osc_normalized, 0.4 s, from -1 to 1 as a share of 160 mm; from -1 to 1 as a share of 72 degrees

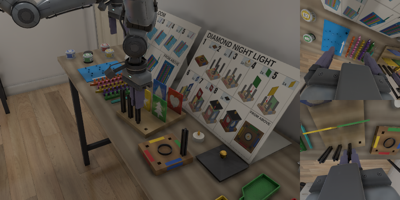R 410 -303 102, 1 0 -100, 0 -100 0, 13. L 591 58 203, 0 0 -100, 0 -100 0, 94. Base. Camera -36 -915 592, 53 65 -54, 77 -63 0

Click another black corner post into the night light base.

[0.032, -0.200, 0.187, -0.003, 0.001, -0.047, 0.99, 0.000, 0.000, 0.000, 0.000, 0.000, 0.000, -1.00, 0.000, 0.000, 0.000]
